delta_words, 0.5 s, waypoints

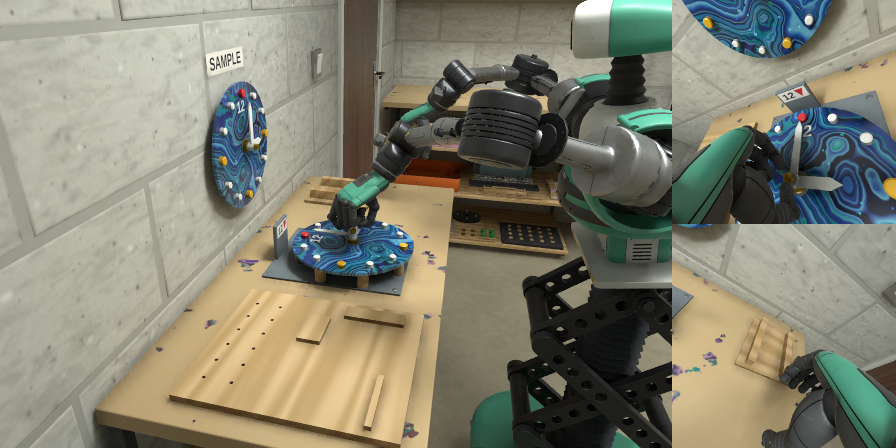R 198 373 1254, 1 100 0, -87 1 50, 60, tips 15 9 124, 21 84 126, 4 85 125, -12 85 121, -28 87 109. L 37 455 950, -1 100 -1, 96 1 28, 8, tips 18 -31 106, 18 -63 108, 6 -43 73, -10 -40 63, -22 -40 57. Base. Camera 528, 0 42 91, 100 0 0

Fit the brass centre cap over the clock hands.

R right 0 tipaway 0 close 1t499499500i500500500m500500500r500500500l501500500 L up 4 tipaway 0 close 3t500497500i500503500m500500501r500500503l501501503 B500500500
